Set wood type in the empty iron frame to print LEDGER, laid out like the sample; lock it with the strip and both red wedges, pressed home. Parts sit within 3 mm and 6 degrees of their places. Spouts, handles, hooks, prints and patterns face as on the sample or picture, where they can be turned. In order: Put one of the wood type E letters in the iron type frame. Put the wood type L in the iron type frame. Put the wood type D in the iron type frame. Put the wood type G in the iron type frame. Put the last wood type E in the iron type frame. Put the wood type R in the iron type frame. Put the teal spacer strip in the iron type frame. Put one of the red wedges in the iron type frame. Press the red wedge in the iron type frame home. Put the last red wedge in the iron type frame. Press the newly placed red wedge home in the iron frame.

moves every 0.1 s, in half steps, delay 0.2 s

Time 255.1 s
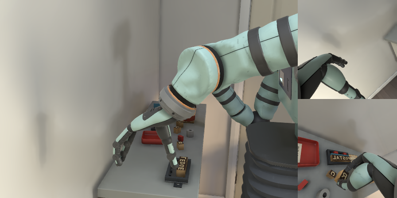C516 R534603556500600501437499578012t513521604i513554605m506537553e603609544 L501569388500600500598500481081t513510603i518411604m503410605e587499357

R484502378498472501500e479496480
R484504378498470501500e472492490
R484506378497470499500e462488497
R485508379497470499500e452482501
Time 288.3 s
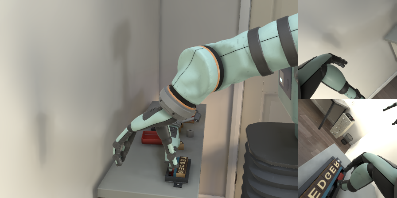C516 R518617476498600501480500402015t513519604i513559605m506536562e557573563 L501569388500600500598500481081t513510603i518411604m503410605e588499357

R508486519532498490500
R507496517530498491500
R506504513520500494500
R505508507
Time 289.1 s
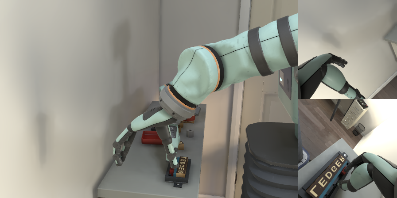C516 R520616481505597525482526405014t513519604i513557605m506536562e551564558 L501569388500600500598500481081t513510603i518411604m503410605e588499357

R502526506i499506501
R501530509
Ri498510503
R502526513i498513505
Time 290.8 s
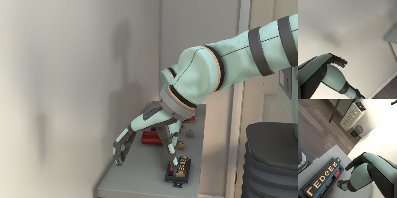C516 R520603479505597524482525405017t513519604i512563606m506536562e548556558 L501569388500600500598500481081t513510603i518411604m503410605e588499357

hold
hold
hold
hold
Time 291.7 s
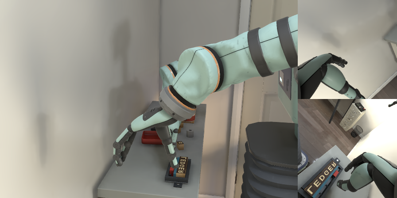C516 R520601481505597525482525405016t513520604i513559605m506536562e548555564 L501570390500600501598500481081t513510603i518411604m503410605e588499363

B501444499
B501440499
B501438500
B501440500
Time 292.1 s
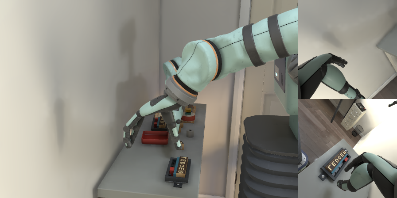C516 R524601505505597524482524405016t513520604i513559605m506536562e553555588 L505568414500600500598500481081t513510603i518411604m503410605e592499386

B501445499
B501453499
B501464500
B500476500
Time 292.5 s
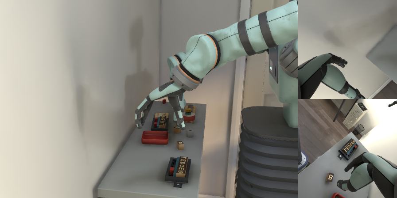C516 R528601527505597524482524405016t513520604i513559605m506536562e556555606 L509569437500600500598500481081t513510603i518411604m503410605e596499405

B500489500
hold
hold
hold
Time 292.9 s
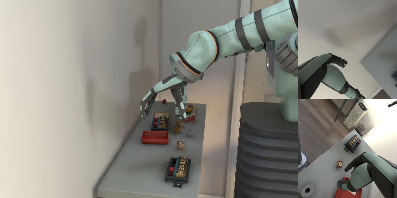C516 R530601540505597523481524405016t513520604i513559605m506536562e558555618 L511568449500600499598500481081t513510603i518411604m503410605e598499417

hold
hold
hold
hold
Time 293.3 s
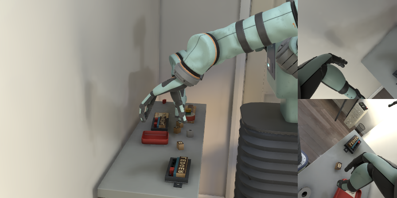C516 R530601538505597524482525405016t513520604i513559605m506536562e558555618 L511569447500600500598500481081t513510603i518411604m503410605e598499416

hold
hold
R501496516498502501500t500497500i500503500
R502494538t500492500i500508500
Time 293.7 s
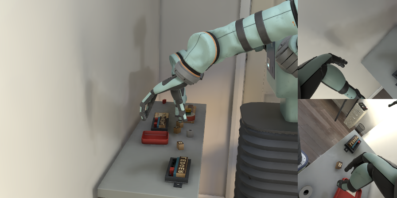C516 R530601538505597524482525405016t513520604i513559605m506536562e558555618 L511569447500600500598500481081t513510603i518411604m503410605e598499416

R500490570497506502500t500491500i500509500
R498488596495508503500
R496488614495510503500
R497490623495512503500
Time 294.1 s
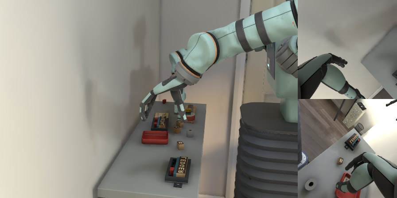C516 R529600549504597522478522405027t513512604i513567605m506536562e563555631 L511569447500600500598500481081t513510603i518411604m503410605e598499416

R496492626494510502500
R495494627494510502500
R495498627495512503500
R496500626495512503500
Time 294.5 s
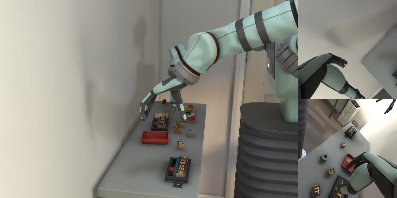C516 R527599572504598517471518406029t513510604i513569605m506536562e573554646 L511569447500600500598500481081t513510603i518411604m503410605e598499416

R496504626493512505500e570502549
R495506627493512505500e566502540
R495508627494510502500e557498531
R496510626494510502500
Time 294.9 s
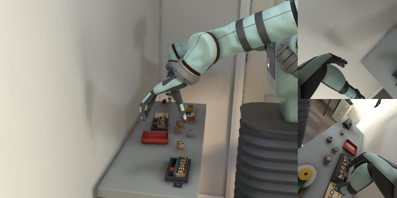C516 R525600603502599511461511409029t513510604i513569605m506536562e592553663 L511569447500600500598500481081t513510603i518411604m503410605e598499416

R495516624495512503500
R495518624495512503500
R495520624496512501500
R496522622496512501500
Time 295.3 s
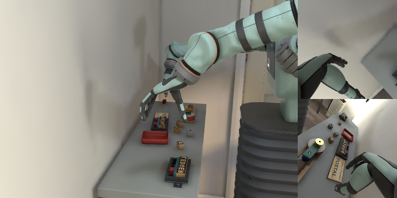C516 R523602627501600506454506411029t513510604i513569605m506536562e600553667 L511569448500600500598500481081t513510603i518411604m503410605e598499416

R496526612495510503500
R496530597497508502500
R497528563498506501500
R499524530
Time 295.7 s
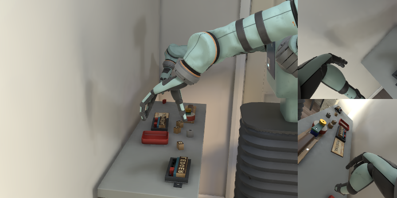C516 R521609657500600500446500416029t513510604i513569605m506536562e601556666 L511569448500600500598500481081t513510603i518411604m503410605e598499416

R500514510
hold
hold
hold
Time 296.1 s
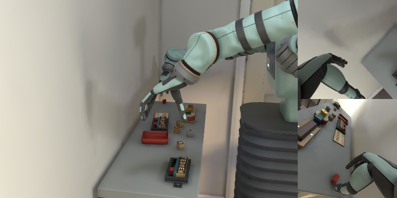C516 R520613663500600500445499417029t513510604i513569605m506536562e599558665 L511569448500600500598500481081t513510603i518411604m503410605e598499416

hold
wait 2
R502496496
hold
R502498499
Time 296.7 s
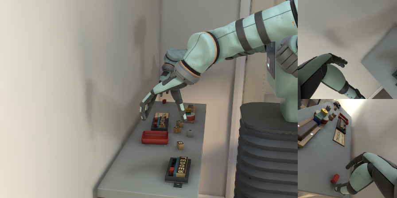C516 R520613663500600500445500417029t513510604i513569605m506536562e599558665 L511569448500600500598500481081t513510603i518411604m503410605e598499416

hold
hold
R503506501t500506500i500495500
R503516501
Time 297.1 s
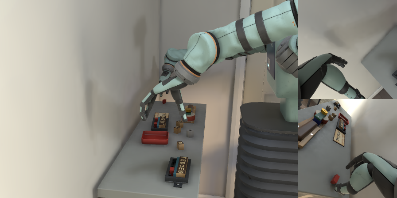C516 R520613663500600500445500417029t513510604i513569605m506536562e599558665 L511569448500600500598500481081t513510603i518411604m503410605e598499416

R503524501i500495500
R503526501t500504500i500496500
R502520499t500504500i500496500
R500514500t500504500i500496500
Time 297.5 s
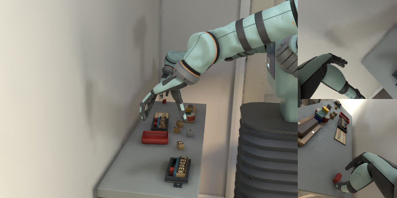C516 R520618663500600500445500417022t513516604i513563605m506536562e599561663 L511569448500600500598500481081t513510603i518411604m503410605e598499416

R502508499500500500500t500504500i500496500
R502502499t500504500i500496500
Rt500504500i500496500
Rt500504500i500496500
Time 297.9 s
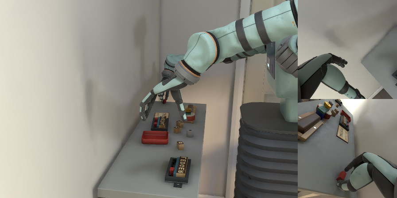C516 R520621663500600500445500417015t513520605i513559605m506536562e598562663 L511569448500600500598500481081t513510603i518411604m503410605e598499416

Rt500504500i500496500
Rt500504500i500496500
Rt500501500i500499500
Rt500506498i500495498
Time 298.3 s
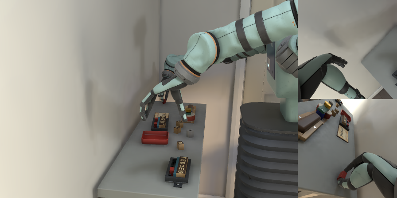C516 R520622663500600500445500417009t513524605i513554606m506536562e598562662 L511569448500600500598500481081t513510603i518411604m503410605e598499416

R503496501t501511497i502490497m500500497
R503486501t501513496i502487496
R502474499
R502456499t501513496m500500497
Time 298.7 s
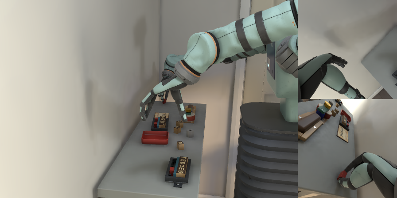C516 R520621663500600500445500417007t513526604i513553605m506537560e598562663 L511569448500600500598500481081t513510603i518411604m503410605e598499416

R502440499i502487496
R502432499m500500497
R504432499
R502446499m500500497
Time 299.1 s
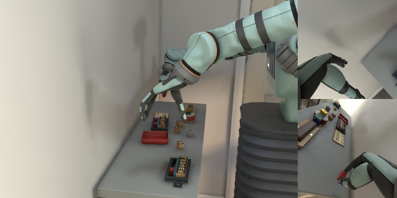C516 R520609663500600500445500417006t513526604i514553605m506537557e600556666 L511569448500600500598500481081t513510603i518411604m503410605e598499416

R502466499
R503484501
hold
Rm500501499
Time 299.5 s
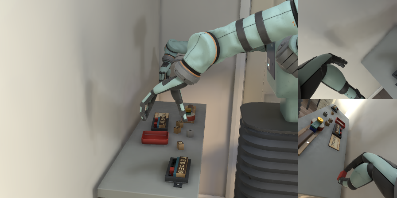C516 R520601663500600500445500417006t513526604i514553605m506537554e601553667 L511569448500600500598500481081t513510603i518411604m503410605e598499416

hold
B500501500
B500509500
B499524500
B498539500
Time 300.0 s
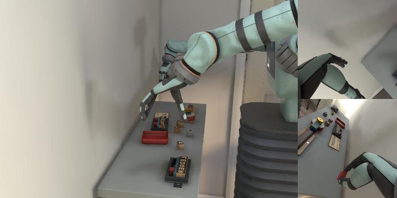C516 R520602663500600500445500417007t513526604i514553605m506538553e601553666 L511568447500600500598500481081t513510603i518411604m503410605e597499415

B498548501
B498550501
R501494494 B498544501
B499532500
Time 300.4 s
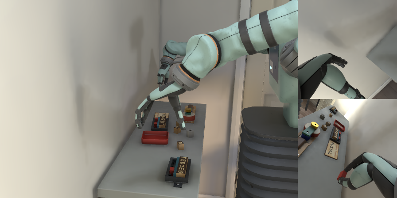C516 R517601645500600500445500417007t513526604i514553605m506538553e598552652 L508569429500600500598500481081t513510603i518411604m503410605e595499401

B500515500
hold
hold
hold
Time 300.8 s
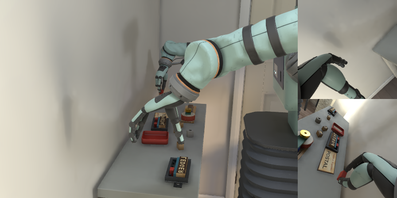C516 R515601632500600501445501417007t513526604i514553605m506538553e596553638 L506569417500600501598500481081t513510603i518411604m503410605e593499387

hold
hold
hold
hold
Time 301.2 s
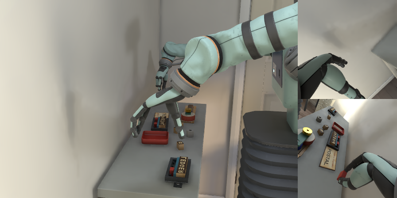C516 R515602635500600500445500417007t513526604i514553605m506538553e596553639 L507569419500600500598500481081t513510603i518411604m503410605e593499388

hold
R503498491
R503494469502498499500
R503490437504494499500
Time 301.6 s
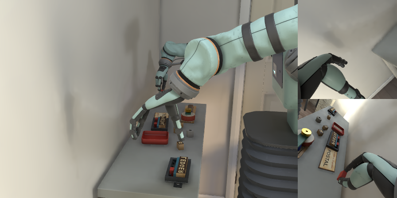C516 R515601633500600500445500417007t513526604i514553605m506538553e596553638 L507569419500600500598500481081t513510603i518411604m503410605e593499387

R502488411504492499500
R502488392504492499500
R502488382504492499500
R504490381504490499500
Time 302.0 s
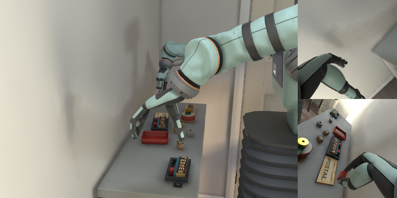C516 R516600619501600503449503414007t513526604i514553605m506538553e598552639 L507569419500600500598500481081t513510603i518411604m503410605e593499388

R504492381503490498500
R503494377505490497500
R503496377506490498500
R503498380504490499500
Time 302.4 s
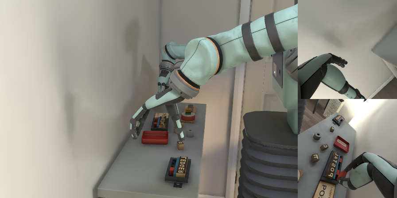C516 R517599589502600509456509411007t513526604i514553605m506538553e591553636 L507569419500600500598500481081t513510603i518411604m503410605e593499387

R504500381503490498500
R504502381503490498500
R504504381503492498500
R504506381506492498500
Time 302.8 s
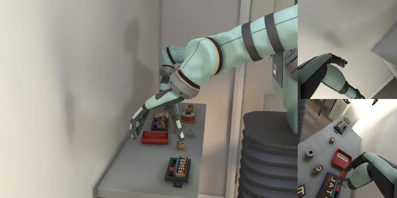C516 R518599562502599513463513408007t513526604i514553605m506538553e578556627 L507569418500600500598500481081t513510603i518411604m503410605e593499388

R504506381506490498500
R504508381503490498500
R504512381503490498500t502513496
R504514381503492498500
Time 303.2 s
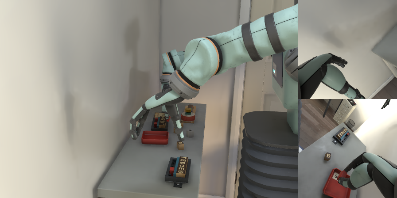C516 R519601539503598517469518407007t513526604i514553605m506538553e567557615 L506569418500600500598500481081t513510603i518411604m503410605e593499388

R505514383505492497500
R505516383506490498500
R504520386504490499500
R502524397502492499500
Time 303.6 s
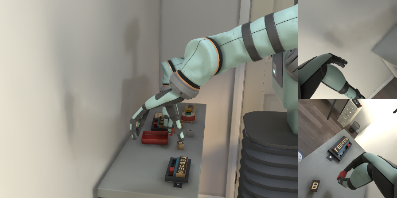C516 R520606509505597523477523406007t514526604i514553605m506538553e554558587 L506569418500600500598500481081t513510603i518411604m503410605e593499388

R502528414502494499500
R503528447502496499500
R503524476
R501514494
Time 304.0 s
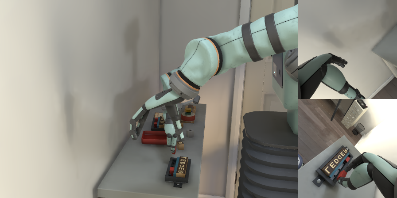C516 R521611491505596526482526405007t514526604i514553605m506538553e552559570 L506569418500600500598500481081t513510603i518411604m503410605e593499388

hold
hold
hold
R503506501499500503500
